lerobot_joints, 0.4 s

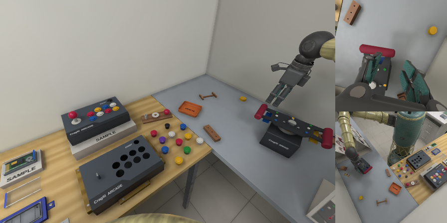R joints 126 42 55 93 117 75 159, 804 -244 192, 5 9 -100, 88 -48 0, 59. Torso joints 519. Base. Camera 130 28 576, 71 26 -65, 34 -94 0
{"j1.pos": 125.6, "j2.pos": 42.3, "j3.pos": 55.3, "j4.pos": 93.1, "j5.pos": 117.5, "j6.pos": 75.3, "j7.pos": 159.2, "grip.pos": 52, "t1.pos": 518.6, "forward.pos": 0.0, "left.pos": 0.0, "turn_left.pos": 0.0}

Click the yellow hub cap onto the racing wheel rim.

{"j1.pos": 119.2, "j2.pos": 31.7, "j3.pos": 56.6, "j4.pos": 75.7, "j5.pos": 120.1, "j6.pos": 77.9, "j7.pos": 150.6, "grip.pos": 52, "t1.pos": 518.2, "forward.pos": 0.0, "left.pos": 0.0, "turn_left.pos": 0.0}
